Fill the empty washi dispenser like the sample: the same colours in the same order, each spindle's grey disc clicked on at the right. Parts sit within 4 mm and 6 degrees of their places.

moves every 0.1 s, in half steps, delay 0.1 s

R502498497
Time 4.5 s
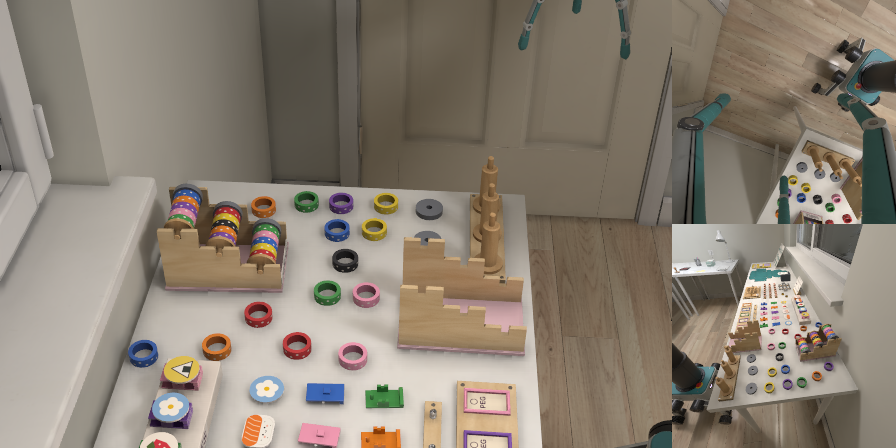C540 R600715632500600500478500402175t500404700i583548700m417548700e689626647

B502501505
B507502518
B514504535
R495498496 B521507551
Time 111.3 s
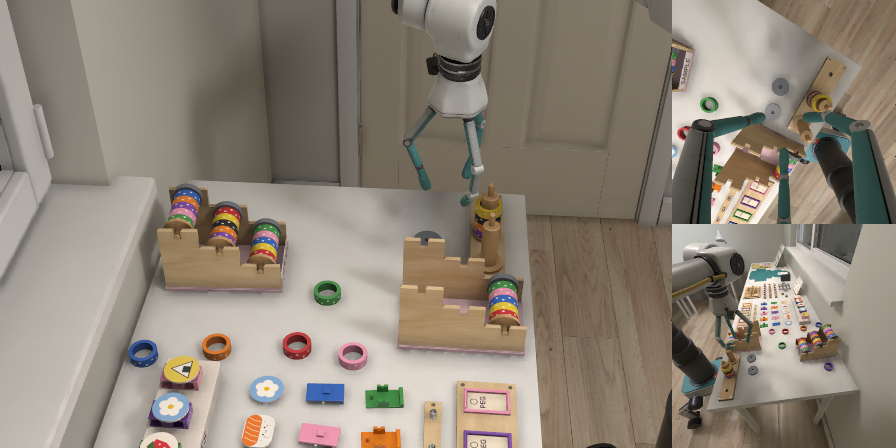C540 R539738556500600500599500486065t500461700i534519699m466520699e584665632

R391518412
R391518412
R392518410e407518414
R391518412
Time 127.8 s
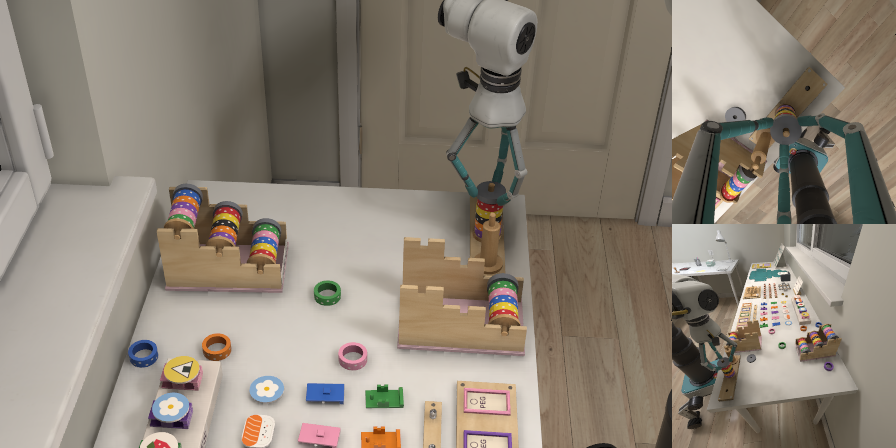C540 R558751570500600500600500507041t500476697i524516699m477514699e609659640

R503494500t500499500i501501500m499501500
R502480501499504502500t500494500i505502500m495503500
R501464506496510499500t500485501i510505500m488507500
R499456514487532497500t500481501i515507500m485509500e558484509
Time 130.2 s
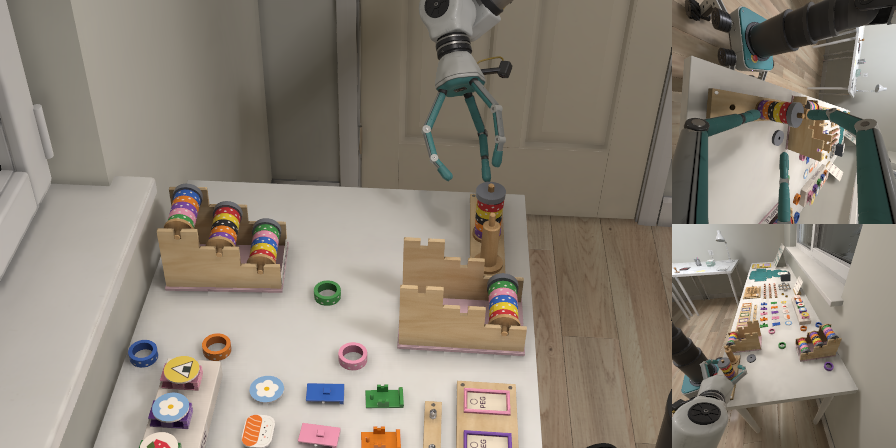C540 R554750583513557419450433445082t500452699i541523699m459524700e620657642

R501532506475538423500
R500532503475534421500
R502534501475530421500
R501534498478524423500
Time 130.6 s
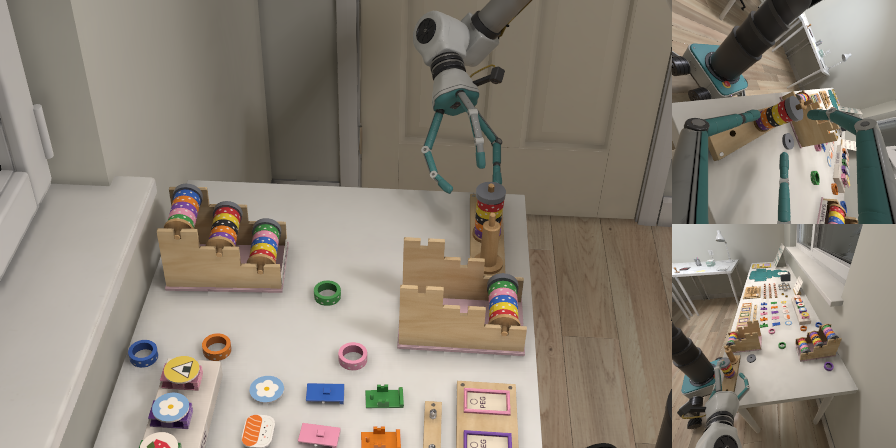C540 R554754584515538409415457468082t500452699i541523699m459524700e610664640

R502534494481520430500
R502530491486512446500
R503524490490508464500
R504514491
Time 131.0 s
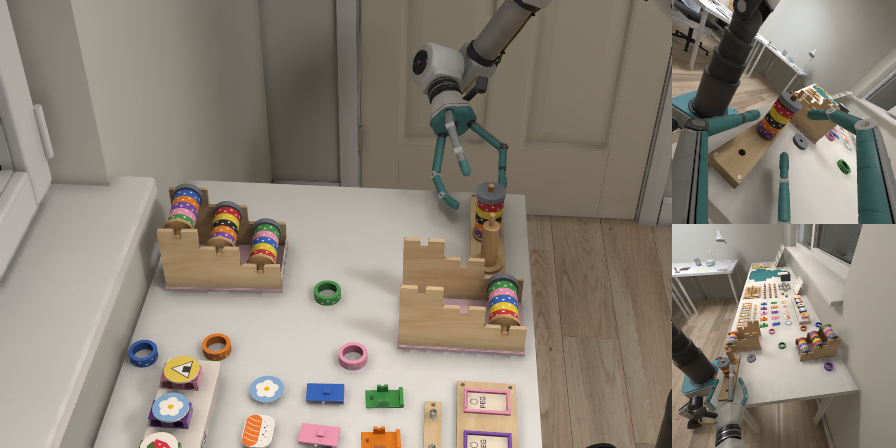C540 R554758583515522404402489482082t500452699i541523699m459524700e600674637

R505506494
hold
hold
R504498485501500498500
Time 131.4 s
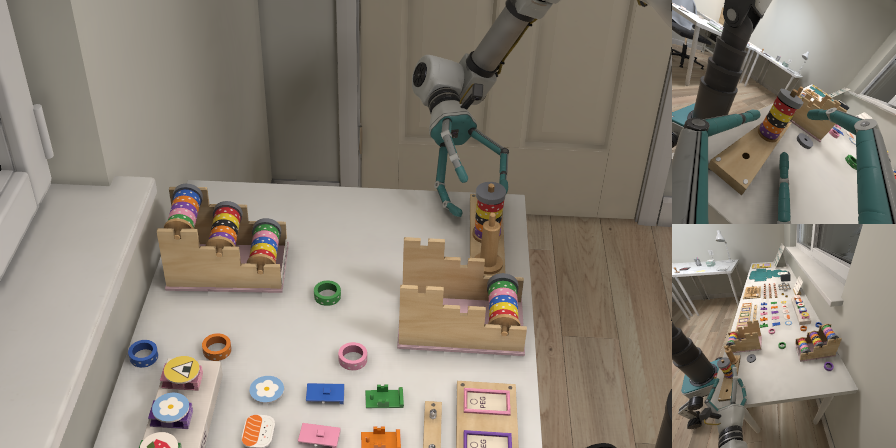C540 R554761582515517403401499485082t500452699i541523699m459524700e598676636

R506498472
R511500453e496494499
R512500441
R511500446
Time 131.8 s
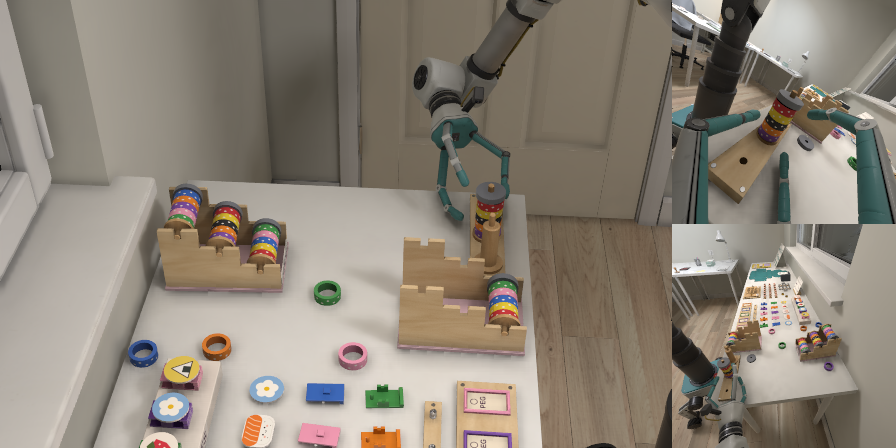C540 R555761579515517403401500485082t500452699i541523699m459524700e599676636

R510498457
hold
R504498488
hold
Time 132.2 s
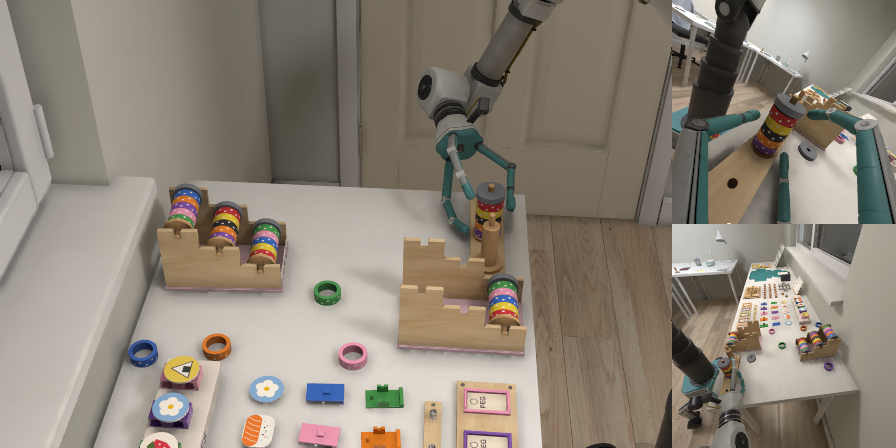C540 R556762572515517403401500485082t500452699i541523699m459524700e599674637

hold
hold
R501504498501500498500t500506500i495497500m505497499
R501508498t500511500i490494500m510494499
R500510500t500512500i490494501m510494500
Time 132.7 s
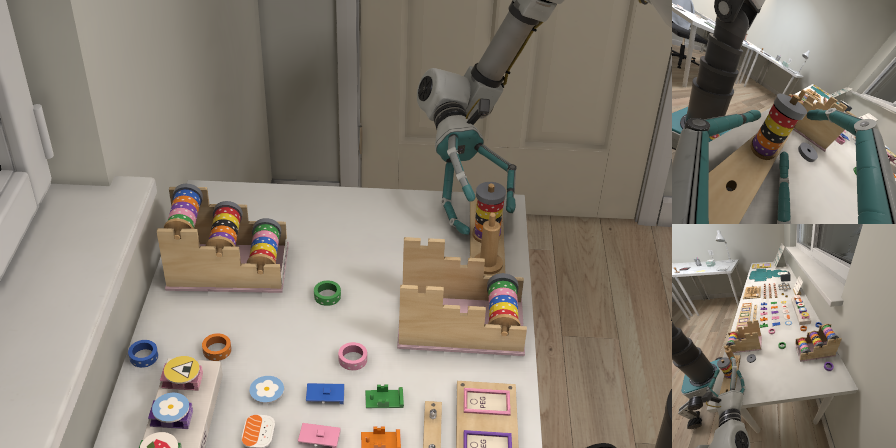C540 R556762571515518403401501485076t500456699i538522699m461523699e599675637

R500506500t500512500i490494500m510494500
Rt500512500i490494500m510494500
Rt500499500i489494500m510494500
R500498497i500501500m505497500
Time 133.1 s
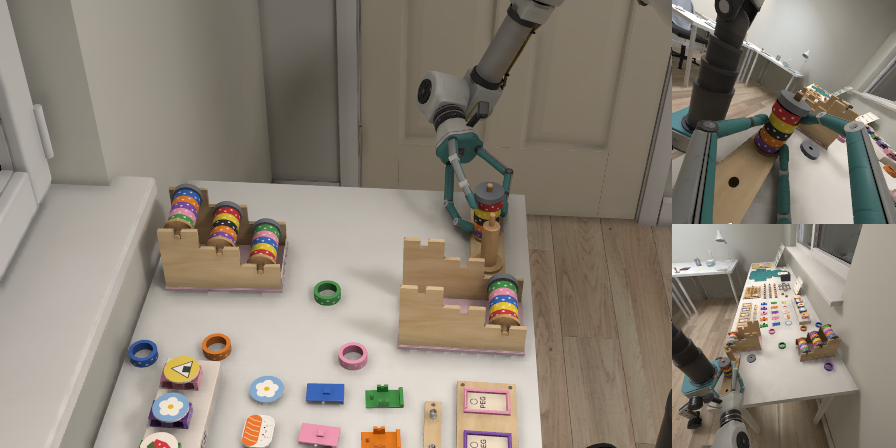C540 R556763571515518403401501485051t500467700i527515700m473516699e598676636

Rt500510497i491496497m508495497
Rt500524494i480488492m520488492
Rt500535490i465479485m533481485
Rt500536489i468478485m532479485
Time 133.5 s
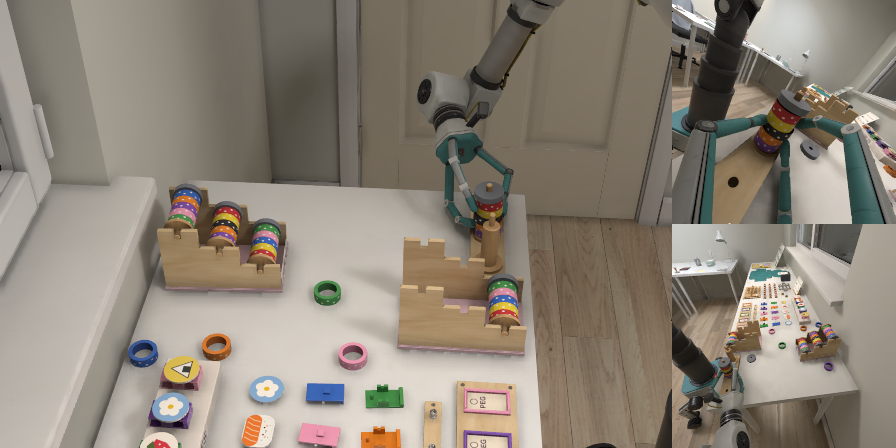C540 R556763571515518403401501485036t500467699i516513697m485513697e598676636

R501492498t500539488i476477488m525477487
R501478498i478476488m524476487
R501458498502500504500t500537488m524475487
R500432493505496519500i480474488m524474486
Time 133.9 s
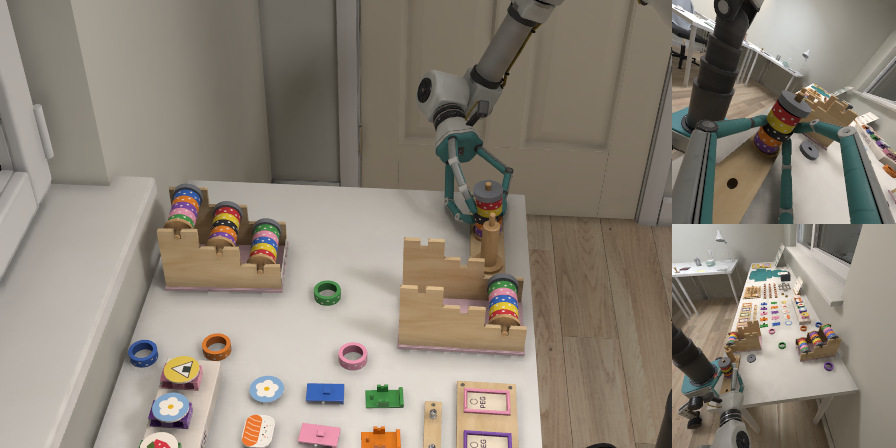C540 R556762571515518403401501485031t500468699i511513696m487512696e598675636

R500412487510490536500
R500412480516482555500i481474488m523474487
R498422476519476567500
R497436470521470574500i482474489m522473487
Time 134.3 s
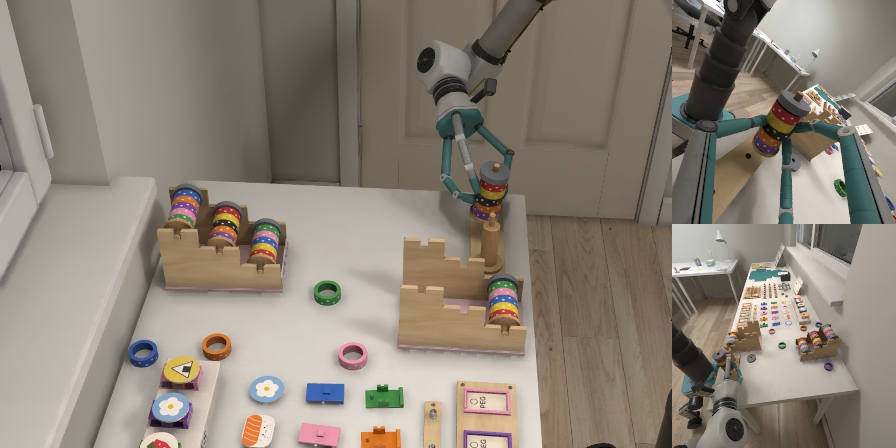C540 R555750570516527405404483478031t500468699i511512696m488512696e607667639

R496444466522464577500
R495450464522460577500t500538488i482474489m520473488
R496454459521456574500
R496458456519454570500i483474489m519472488
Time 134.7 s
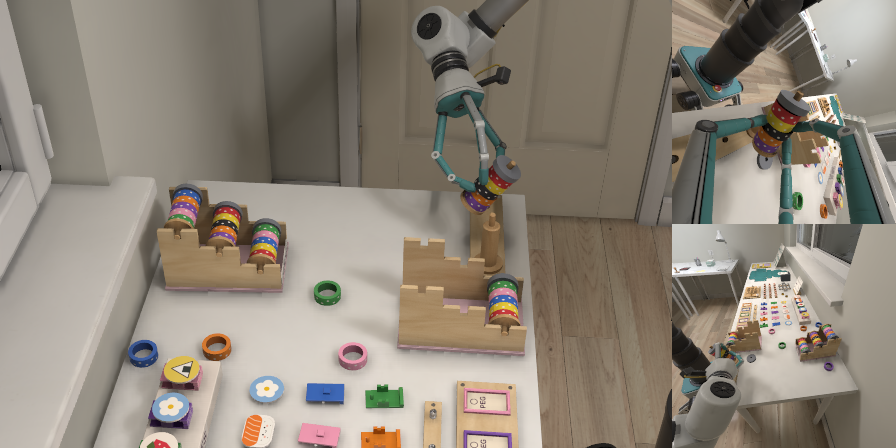C540 R555743565519546413426449457031t500468699i512512696m488512696e615660641

R495462454519450567500
R493464450520446566500i484474490m518472488
R493466447520444563500
R493468444519440560500i486473490m517471488
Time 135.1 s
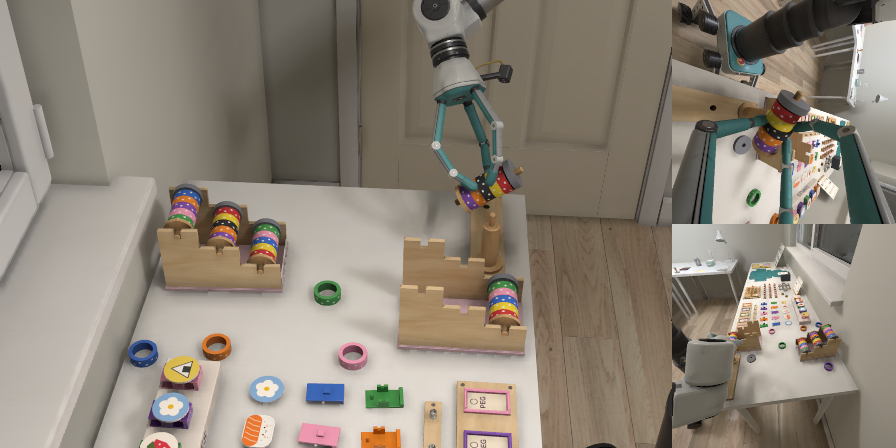C540 R554738558521563425464434434031t500468699i512512696m488512696e617658641

R494472442519438557500
R493476440519434555500i486473490m516471488
R493478437520432553500t500539487i487473490m515470489
R493482434521430549500
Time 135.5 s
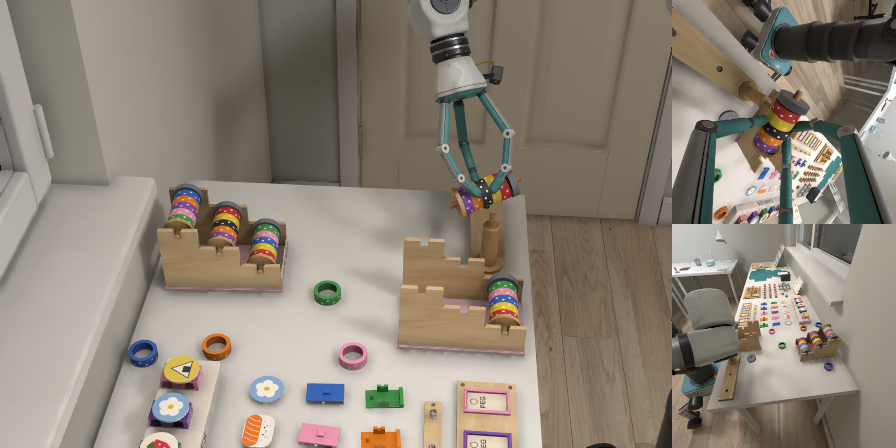C540 R552735550521578441512438423031t500467699i512511697m488512696e612659641

R491484430520428546500
R492488428520426540500i488474491m513470489e393518466
R491492426519424537500e383510456
R493496424520422533500i489473491m512470489
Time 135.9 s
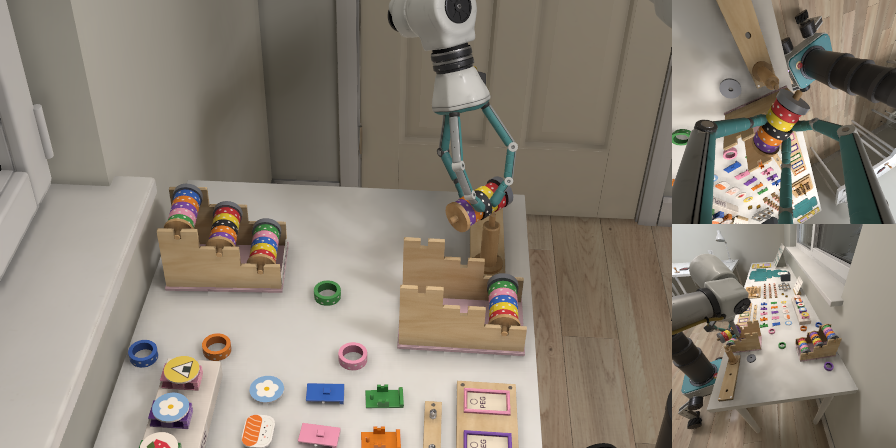C540 R551734541521589459556455431031t500467699i513511697m488511697e597663637

R491502423523420530500
R491508420522418527500
R491516420521420521500i490472491m512471490
R493528424518430516500
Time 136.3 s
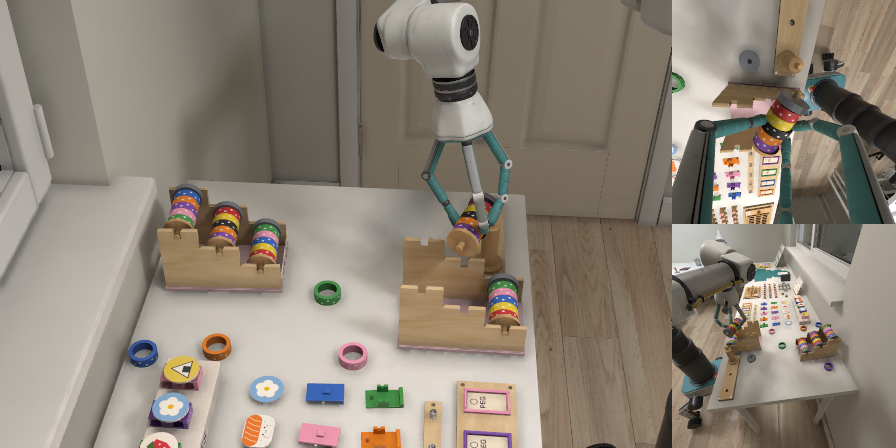C540 R549736530519596479588474460031t500467699i513511697m488511697e575664626

R495540434514446511500
R497544455510466507500
R501540476
R502526491
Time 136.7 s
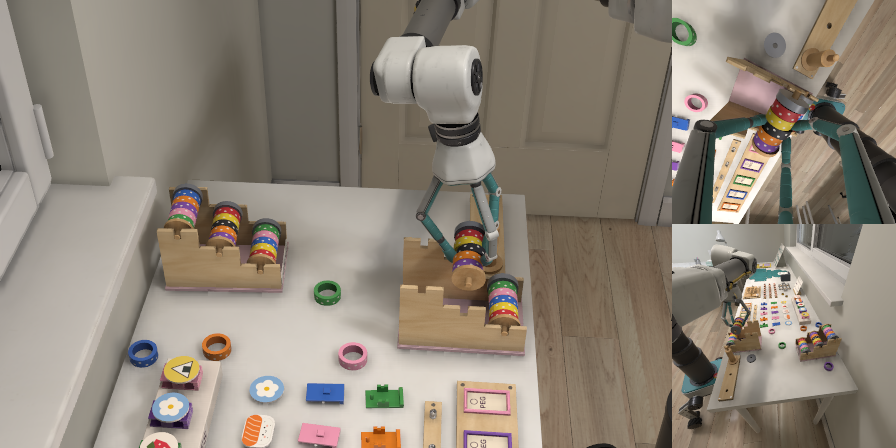C540 R547742520518598493597482486031t500466699i513510697m489511697e557667612

hold
hold
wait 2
R498496496503498500500
R495496496504498501500
